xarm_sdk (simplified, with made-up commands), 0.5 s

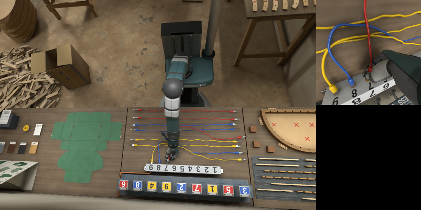R 605 -101 35, 68 -56 -48, -1 64 -77, 0, tips 17 42 123, 17 54 124, 7 43 72. Base. Camera 755 30 1388, -37 -14 -92, -5 99 -14
arm.set_servo_cartesian([605.3, -100.7, 35.3, -121.8, 25.4, -144.6])
arm.set_gripper_position(0)
arm.move_thumb(17.1, 42.1, 122.6)
arm.move_index(16.9, 54.5, 123.7)
arm.move_middle(6.6, 43.2, 71.9)
base.move(0.0, 0.0, 0.0)

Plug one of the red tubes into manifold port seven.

arm.set_servo_cartesian([607.7, -99.7, 35.7, -121.6, 25.5, -144.5])
arm.set_gripper_position(4)
arm.move_thumb(18.0, 64.6, 111.9)
arm.move_index(20.6, 32.4, 112.4)
arm.move_middle(6.7, 43.4, 68.2)
base.move(0.1, 0.0, 0.0)
